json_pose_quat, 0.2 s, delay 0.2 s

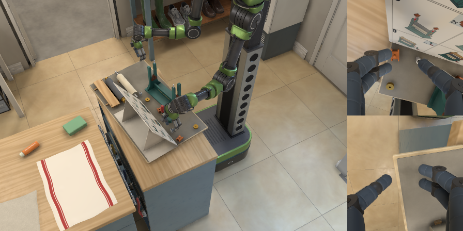R 434 -400 909, -2 19 -98, -12 97 19, 39, tips 0 -28 145, 12 28 147, -12 27 146. L 550 307 1026, 7 4 -100, 35 -94 -1, 38, tips 0 28 146, 12 -27 147, -12 -27 147. Base. Camera 1028 1337 2571, -27 -55 -79, -89 46 -2
{"right": {"position": [0.434, -0.400, 0.909], "rotation": [0.003, 0.062, -0.993, -0.098], "gripper": 0.039, "thumb": [0.000, -0.028, 0.145], "index": [0.012, 0.028, 0.147], "middle": [-0.012, 0.027, 0.146]}, "left": {"position": [0.550, 0.307, 1.026], "rotation": [0.014, -0.983, -0.178, -0.037], "gripper": 0.038, "thumb": [0.000, 0.028, 0.146], "index": [0.012, -0.027, 0.147], "middle": [-0.012, -0.027, 0.147]}, "base": [0.000, 0.000, 0.000]}

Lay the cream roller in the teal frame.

{"right": {"position": [0.436, -0.407, 0.894], "rotation": [0.005, 0.057, -0.994, -0.094], "gripper": 0.040, "thumb": [0.000, -0.029, 0.145], "index": [0.012, 0.028, 0.146], "middle": [-0.012, 0.028, 0.146]}}
